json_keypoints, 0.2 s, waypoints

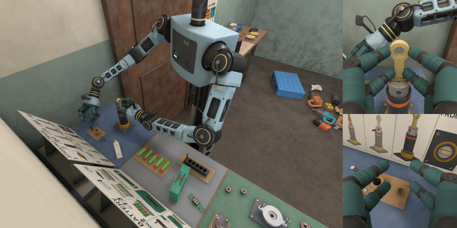R 610 -194 961, 55 56 -61, 71 -70 -1, 28, tips 19 -22 131, 19 22 131, -19 23 131, -19 -22 131. L 416 -135 1047, 42 -91 2, -91 -42 2, 21, tips 18 18 130, 19 -19 131, -19 -13 131, -19 11 131. Base. Camera 537 637 1675, -36 -63 -69, -88 48 2
{"right": {"points": [543.4, -261.5, 1034.9, 592.7, -177.1, 961.4, 626.5, -210.5, 961.1], "thumb": [18.9, -22.0, 131.1], "index": [18.6, 21.8, 130.9], "middle": [-18.6, 22.5, 131.1], "ring": [-18.6, -22.2, 130.9]}, "left": {"points": [365.8, -25.9, 1044.2, 398.0, -143.3, 1047.1, 434.8, -126.2, 1046.4], "thumb": [18.3, 17.6, 130.0], "index": [18.6, -19.2, 130.6], "middle": [-18.6, -13.3, 130.8], "ring": [-18.6, 10.8, 130.5]}, "base": [0.0, 0.0, 0.000]}

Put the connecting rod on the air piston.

{"right": {"points": [543.3, -261.3, 1035.0, 592.6, -177.0, 961.3, 626.3, -210.3, 961.1], "thumb": [19.0, -21.9, 131.1], "index": [18.6, 22.4, 131.0], "middle": [-18.6, 22.8, 131.1], "ring": [-18.6, -22.9, 131.0]}, "left": {"points": [365.3, -25.2, 1037.8, 404.3, -139.4, 1040.2, 427.8, -128.5, 1039.7], "thumb": [18.3, 3.4, 124.9], "index": [18.6, 6.7, 118.7], "middle": [-18.6, 11.5, 117.7], "ring": [-18.6, -12.6, 117.4]}, "base": [0.1, -0.1, 0.000]}
